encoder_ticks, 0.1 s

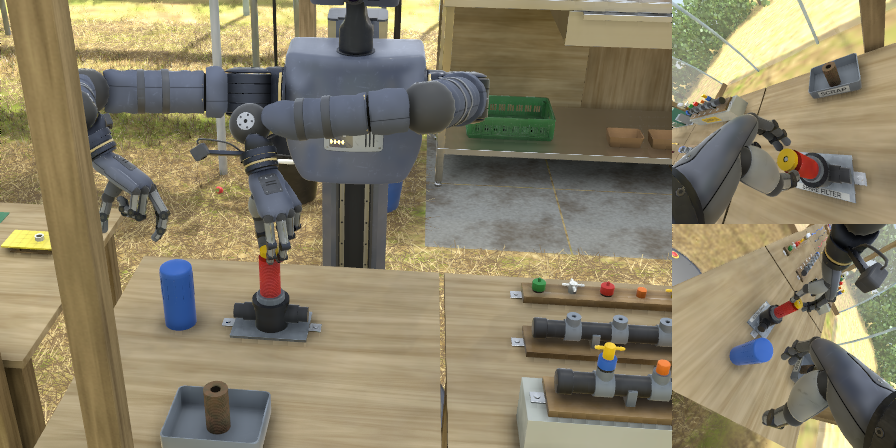R joints 109 78 -94 97 120 -77 -73, 490 -377 201, 28 -10 -95, 6 99 -9, 79, tips 15 -1 124, 23 94 125, 6 94 125, -10 40 66, -21 39 60. L joints 108 -13 -97 81 77 -102 120, 485 -137 166, 1 -1 -100, -87 -50 0, 38, tips 15 -21 125, 24 -73 125, 6 -73 126, -10 -40 66, -21 -39 60. Torso joints 651. Base. Camera 1762 42 930, -87 -4 -49, -5 100 0
3285,2939,975,3157,3412,1168,1215,79,15,-1,124,23,94,125,6,94,125,-10,40,66,-21,39,60,3272,1906,946,2972,2919,891,3418,38,15,-21,125,24,-73,125,6,-73,126,-10,-40,66,-21,-39,60,651,0,0,2048

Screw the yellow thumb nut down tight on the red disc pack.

3285,2938,975,3157,3412,1168,1216,79,15,0,124,23,94,125,6,94,125,-10,40,65,-21,39,60,3261,1869,949,2907,2947,832,3485,15,15,-33,125,24,-62,126,6,-60,125,-10,-40,66,-21,-39,60,651,0,0,2048
